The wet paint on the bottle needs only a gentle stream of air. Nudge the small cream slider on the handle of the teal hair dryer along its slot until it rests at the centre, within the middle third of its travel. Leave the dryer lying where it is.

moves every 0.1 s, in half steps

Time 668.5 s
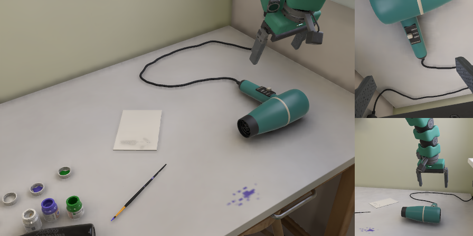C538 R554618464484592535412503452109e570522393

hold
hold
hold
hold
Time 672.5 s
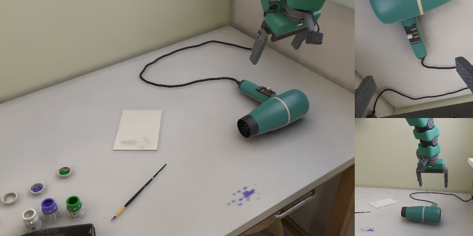C538 R554618464484592535412503452109e570522393

hold
hold
hold
hold
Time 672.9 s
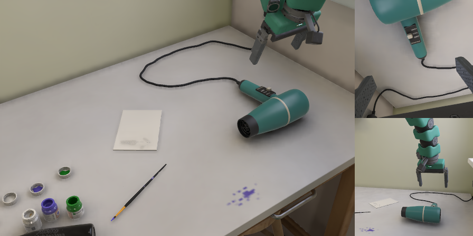C538 R554618464484592535412503452109e570522393

hold
hold
hold
hold
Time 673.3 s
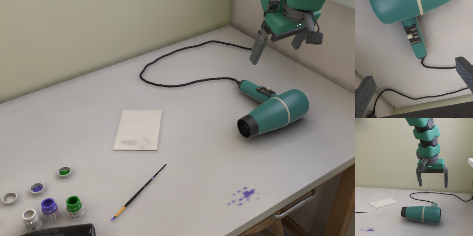C538 R554618464484592535412503452109e570522393

hold
hold
hold
hold
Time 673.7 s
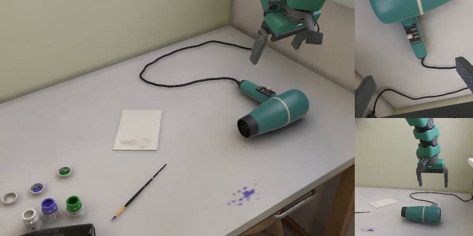C538 R554618464484592535412503452109e570522393

hold
hold
hold
hold
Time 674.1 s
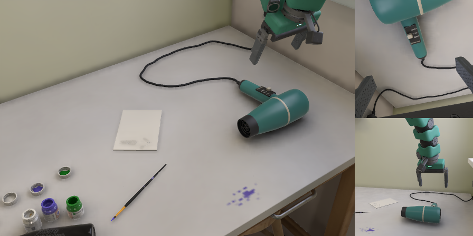C538 R554618464484592535412503452109e570522393

hold
hold
hold
hold
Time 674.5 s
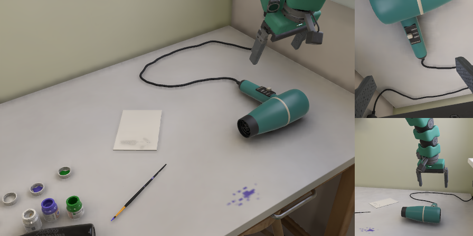C538 R554618464484592535412503452109e570522393

hold
hold
hold
hold
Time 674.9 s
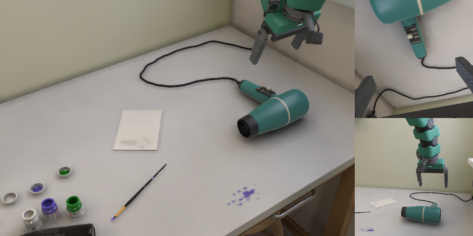C538 R554618464484592535412503452109e570522393

hold
hold
hold
hold
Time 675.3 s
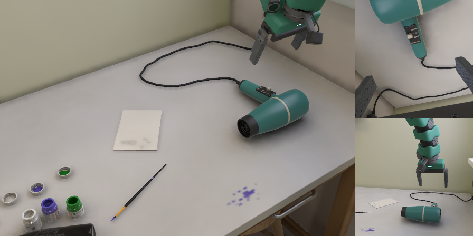C538 R554618464484592535412503452109e570522393

hold
hold
hold
hold
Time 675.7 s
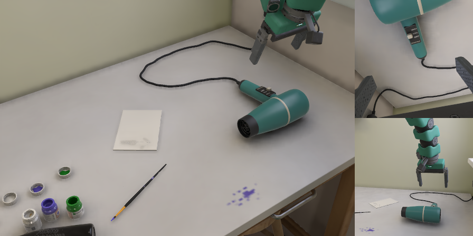C538 R554618464484592535412503452109e570522393

hold
hold
hold
hold
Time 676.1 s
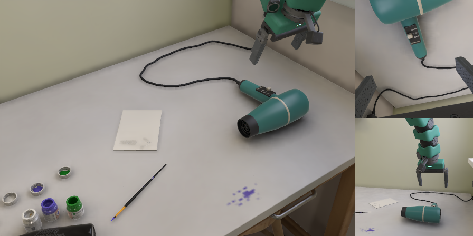C538 R554618464484592535412503452109e570522393

hold
hold
hold
hold
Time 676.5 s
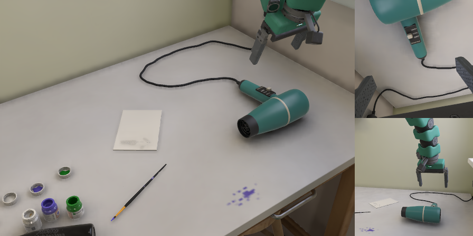C538 R554618464484592535412503452109e570522393

done
